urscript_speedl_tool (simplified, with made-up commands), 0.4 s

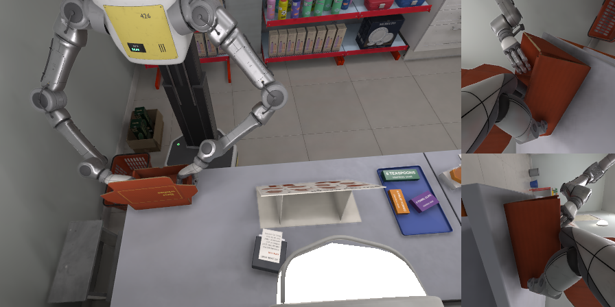R -514 1050 420, 32 65 -69, 94 -15 29, 23, tips 15 31 135, 25 69 136, 6 70 135, -11 70 131. L -267 1044 449, -4 78 -62, 100 9 4, 13, tips 17 -39 133, 24 -69 135, 6 -67 135, -11 -65 131. Base. Camera 1886, -6 85 52, 100 7 0

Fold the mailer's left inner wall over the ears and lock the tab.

right: speedl(in_tool([0.000, 0.001, 0.000, 0.00, 0.00, 0.00]), a=5)
right: rq_move(198)
right: set_thumb([0.000, 0.000, 0.000])
right: set_index([0.000, 0.000, 0.000])
right: set_middle([0.000, 0.000, 0.000])
right: set_ring([0.000, 0.000, 0.000])
left: speedl(in_tool([0.002, 0.003, -0.003, 0.24, -0.10, 0.00]), a=5)
left: rq_move(255)
left: set_thumb([-0.001, -0.001, 0.000])
left: set_index([0.001, 0.001, 0.002])
left: set_middle([0.001, 0.004, -0.002])
left: set_ring([0.000, 0.009, -0.004])
set_base([0.000, 0.000, 0.000])
